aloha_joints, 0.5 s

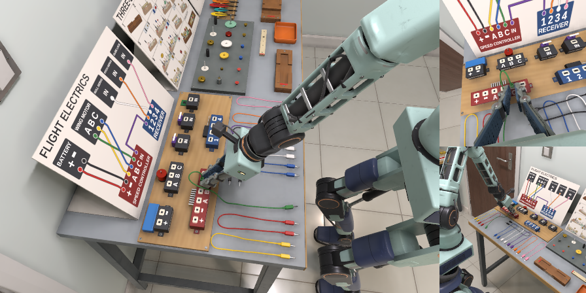R joints -30 37 -19 124 -11 -12 28, 565 87 57, 55 0 -84, 0 -100 0, 13. Torso joints 357. Base. Camera 478 473 764, 8 -57 -82, -99 -13 -1
[-0.522, 0.644, -0.340, 2.165, -0.188, -0.201, 0.495, 0.09, 0.357, 0.000, 0.000, 0.000]

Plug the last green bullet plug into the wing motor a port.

[-0.528, 0.567, -0.343, 2.191, -0.196, -0.143, 0.485, 0.17, 0.357, 0.000, 0.000, 0.000]
